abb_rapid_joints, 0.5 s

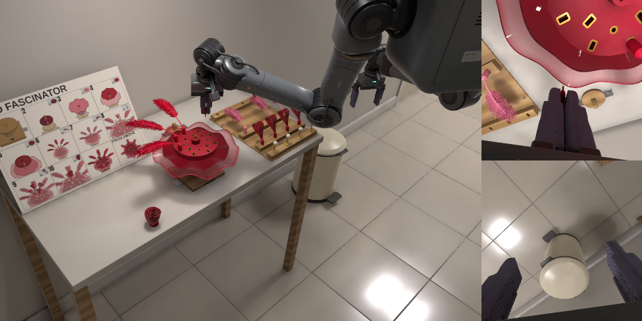R joints 15 -4 -14 74 5 -90 10, 510 -126 822, 0 0 -100, 0 100 0, 94. L joints 16 -7 67 114 -20 -109 -55, 322 549 974, 21 1 -98, 12 99 4, 6. Torso joints 539. Base. Camera -804 737 1703, 75 -21 -63, -23 -97 5
T_ROB_R: MoveAbsJ [15.5,-4.2,-14.5,73.6,5.0,-89.6,10.1], vmax, fine, tool0;
T_ROB_R: g_MoveTo 94.0;
T_ROB_L: MoveAbsJ [16.3,-6.9,66.9,113.7,-20.2,-109.5,-54.9], vmax, fine, tool0;
T_ROB_L: g_MoveTo 6.0;
Set_torso [538.9];
Set_base [0.0,0.0,0.0];

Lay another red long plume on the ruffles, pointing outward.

T_ROB_R: MoveAbsJ [15.5,-4.2,-14.5,73.5,5.0,-89.6,10.1], vmax, fine, tool0;
T_ROB_L: MoveAbsJ [18.4,-2.6,74.7,110.2,-21.4,-114.0,-67.5], vmax, fine, tool0;
T_ROB_L: g_MoveTo 7.0;
Set_base [-0.1,0.0,0.0];
